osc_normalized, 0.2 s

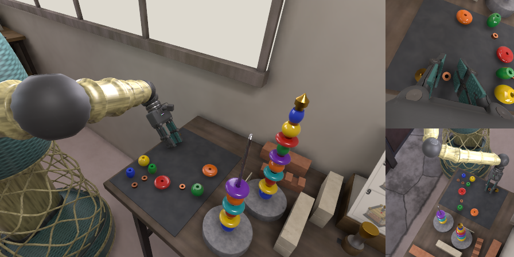R 622 264 31, 62 -23 -75, -35 -94 1, 30. Camera 895 -329 605, -24 75 -61, 94 33 3

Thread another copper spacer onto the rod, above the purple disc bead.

[0.002, 0.000, -0.002, 0.000, 0.000, 0.000, 0.76]
